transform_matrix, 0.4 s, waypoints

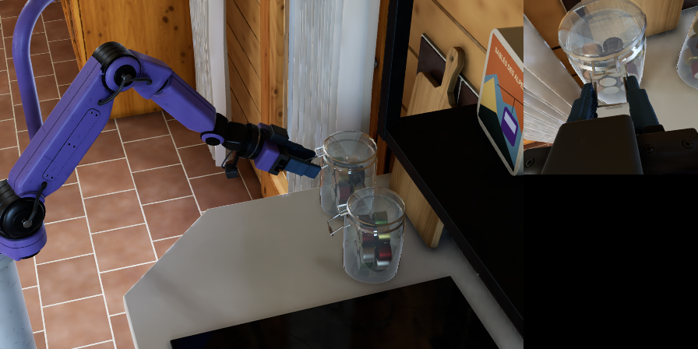R 464 456 116, 68 54 -50, 62 -79 0, 38. Camera 1033 -802 1173, -37 69 -62, 88 47 0
matrix: 0.389 0.619 0.682 0.464 0.309 -0.785 0.536 0.456 0.868 0.002 -0.497 0.116; gripper: 0.038

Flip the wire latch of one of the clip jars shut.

matrix: 0.525 0.621 0.582 0.463 0.416 -0.784 0.461 0.456 0.742 0.000 -0.670 0.121; gripper: 0.027
